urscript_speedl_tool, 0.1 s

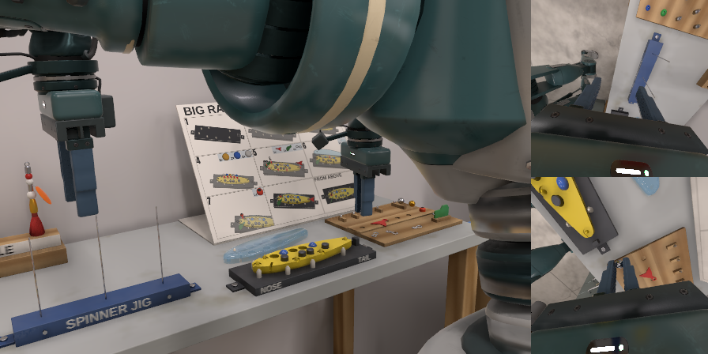R 179 270 865, 0 100 0, -29 0 96, 13. L -216 140 520, 0 100 0, -53 0 85, 63. Base. Camera 341, -1 23 97, 100 3 0

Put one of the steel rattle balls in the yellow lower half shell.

speedl(in_tool([0.226, -0.080, 0.002, -0.01, 0.07, -0.19]), a=5) # right
rq_move(233) # right
speedl(in_tool([0.000, 0.000, 0.000, 0.00, 0.00, 0.00]), a=5) # left
rq_move(109) # left
set_base([0.000, 0.000, 0.00])
